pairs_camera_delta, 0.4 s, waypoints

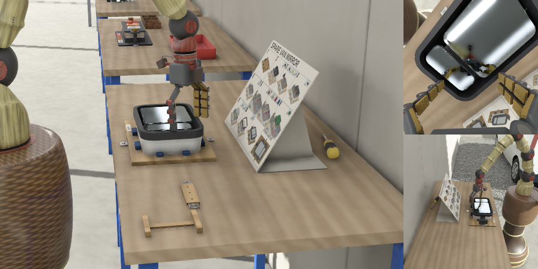R -39 -29 1824, 3 95 32, 52 -29 80, 132. Base. Camera 658, 1 -94 -33

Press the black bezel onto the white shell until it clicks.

position x=-3 y=-5 z=-3 rotation rx=-0.3 ry=-0.2 rz=+0.2 | base forward=+0 left=+0 turn_left=+0.0
